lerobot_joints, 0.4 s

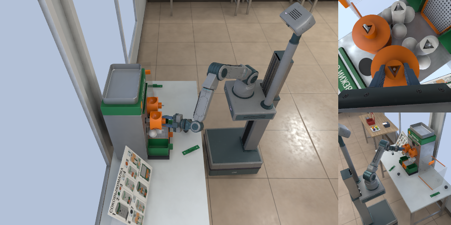R joints -31 54 21 88 72 -80 74, 663 315 319, 88 -41 -21, 3 50 -87, 41. Torso joints 598. Base. Camera 661 1308 1547, -2 -65 -76, -100 4 -1
{"j1.pos": -31.2, "j2.pos": 54.0, "j3.pos": 20.9, "j4.pos": 88.4, "j5.pos": 71.8, "j6.pos": -79.8, "j7.pos": 74.5, "grip.pos": 37, "t1.pos": 597.9, "forward.pos": 0.0, "left.pos": 0.0, "turn_left.pos": 0.0}

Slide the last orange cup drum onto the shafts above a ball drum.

{"j1.pos": -30.3, "j2.pos": 55.9, "j3.pos": 20.0, "j4.pos": 83.8, "j5.pos": 70.6, "j6.pos": -77.7, "j7.pos": 72.2, "grip.pos": 1, "t1.pos": 598.0, "forward.pos": 0.0, "left.pos": 0.0, "turn_left.pos": 0.0}
